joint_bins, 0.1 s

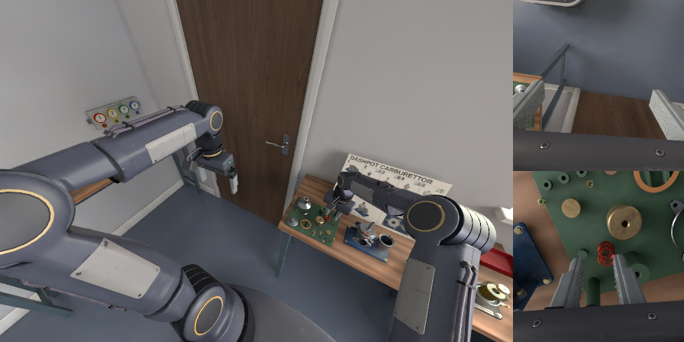R joints -11 60 3 68 -26 59 45, 587 -78 67, 0 0 -100, 30 95 0, 31. L joints -7 -7 -7 102 -21 86 1, 331 315 338, 0 0 -100, 0 100 0, 110. Torso joints 525. Base. Camera 47 38 741, 66 32 -68, 44 -90 0

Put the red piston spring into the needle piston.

129 131 130 124 126 130 117 71 128 128 128 128 128 128 128 255 128 128 128 128
